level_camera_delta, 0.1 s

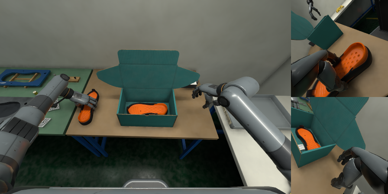R 284 519 381, -1 100 0, -40 -1 92, 56, tips 17 11 124, 27 83 125, 6 83 125, -16 84 121. L -382 686 448, -1 100 10, -100 -1 2, 64, tips 16 -9 124, 27 -89 125, 6 -90 124, -17 -94 122. Base. Head 0 52. Camera 710, 0 79 62, 100 0 0

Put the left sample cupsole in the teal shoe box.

R500500500500500500501t500500500i500500500m500499500r500500500 L500474499500500500482t503469495i499520499m500512499r500502500 B500500500
